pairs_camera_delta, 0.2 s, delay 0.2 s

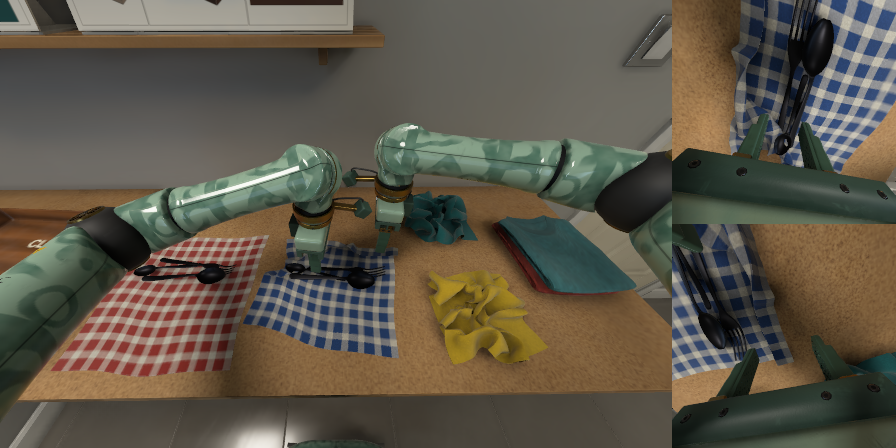R 104 24 519, -2 69 72, 15 -71 69, 70. L -38 71 479, 0 69 72, -13 71 -69, 41. Base. Head 0 46. Camera 1264, 0 -70 -72

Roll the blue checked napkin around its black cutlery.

R: position x=+0 y=+0 z=+0 | L: position x=-19 y=-37 z=+10 rotation rx=-0.2 ry=+1.0 rz=+0.9 grip=+3 | base forward=+0 left=+0 turn_left=+0.0
